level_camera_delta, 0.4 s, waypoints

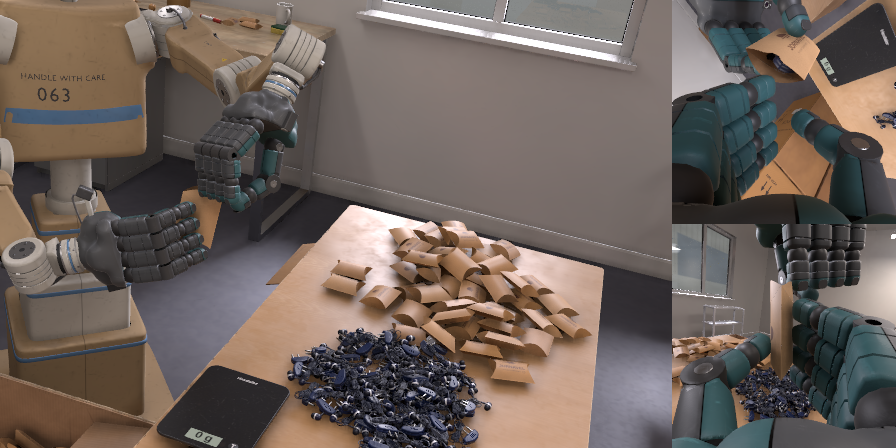R -184 629 1234, 94 -27 21, 18 -14 -97, 21, tips 0 -27 180, 43 19 183, 14 19 183, -14 19 183, -43 19 183. L -110 540 1216, -32 80 -51, 74 55 39, 16, tips 0 22 180, 43 -19 183, 14 -19 183, -14 -19 183, -43 -19 183. Camera 948, 5 43 90, 99 -12 0

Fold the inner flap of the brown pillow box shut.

R500500500500500500485t500514496i500494498m500493498r500493497l500494498 L502492515500500500501t500500500i500500499m500500500r500500500l500500500
